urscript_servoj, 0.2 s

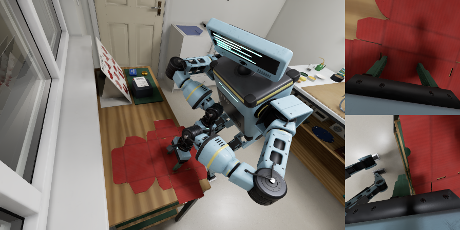R joints 127 -5 -104 113 82 -80 32, 328 77 23, 14 -2 -99, 99 -7 14, 0. L joints 115 42 -93 113 66 -79 70, 522 166 17, 27 -2 -96, -7 -100 0, 80. Torso joints 317. Base. Camera 775 487 734, -37 -61 -71, -92 37 16
servoj([2.2210, -0.0789, -1.8120, 1.9687, 1.4249, -1.3995, 0.5641]) # right
rq_move(255) # right
servoj([2.0057, 0.7291, -1.6271, 1.9747, 1.1539, -1.3770, 1.2287]) # left
rq_move(70) # left
set_torso([0.317])
set_base([0.000, 0.000, 0.0000])

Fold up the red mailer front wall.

servoj([2.1976, -0.0898, -1.8478, 1.9607, 1.3779, -1.3864, 0.5795]) # right
rq_move(254) # right
servoj([1.9899, 0.7223, -1.6391, 1.9591, 1.1422, -1.3633, 1.2263]) # left
rq_move(71) # left
set_base([0.000, 0.000, -0.0002])
